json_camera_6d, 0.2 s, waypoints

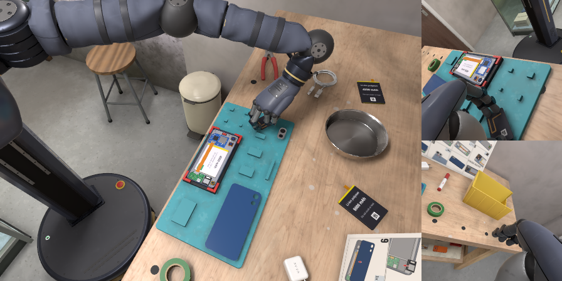R -349 106 358, 6 55 83, 66 60 -45, 96, tips 15 -12 123, 21 106 124, 4 106 125, -13 107 122, -28 104 102. L 147 -59 736, 6 56 83, 84 -47 25, 34, tips 15 -22 125, 24 -69 125, 6 -72 126, -10 -40 61, -22 -39 55. Base. Camera 616, -6 -55 -83
{"right": {"position": [-0.349, 0.106, 0.358], "rotation": [0.750, -0.574, 0.329, 0.659, 0.604, -0.448], "gripper": 0.096, "thumb": [0.015, -0.012, 0.123], "index": [0.021, 0.106, 0.124], "middle": [0.004, 0.106, 0.125], "ring": [-0.013, 0.107, 0.122], "little": [-0.028, 0.104, 0.102]}, "left": {"position": [0.147, -0.059, 0.736], "rotation": [-0.532, -0.686, 0.497, 0.845, -0.471, 0.254], "gripper": 0.034, "thumb": [0.015, -0.022, 0.125], "index": [0.024, -0.069, 0.125], "middle": [0.006, -0.072, 0.126], "ring": [-0.010, -0.040, 0.061], "little": [-0.022, -0.039, 0.055]}, "base": [0.000, 0.000, 0.000]}

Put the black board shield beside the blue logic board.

{"right": {"position": [-0.349, 0.106, 0.358], "rotation": [0.750, -0.574, 0.329, 0.659, 0.604, -0.448], "gripper": 0.096, "thumb": [0.015, -0.012, 0.123], "index": [0.021, 0.106, 0.124], "middle": [0.004, 0.106, 0.125], "ring": [-0.013, 0.107, 0.122], "little": [-0.028, 0.104, 0.102]}, "left": {"position": [0.148, -0.060, 0.735], "rotation": [-0.532, -0.686, 0.496, 0.845, -0.471, 0.255], "gripper": 0.019, "thumb": [0.016, -0.028, 0.124], "index": [0.024, -0.067, 0.125], "middle": [0.006, -0.068, 0.125], "ring": [-0.010, -0.041, 0.060], "little": [-0.021, -0.040, 0.055]}, "base": [0.000, 0.000, 0.000]}
